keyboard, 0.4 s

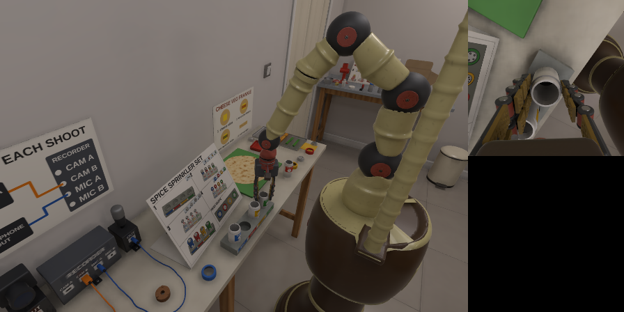R 135 747 833, 0 100 0, 100 0 -2, 46. Base. Camera 1695, 1 55 84, 100 -1 0

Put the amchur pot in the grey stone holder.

> z10
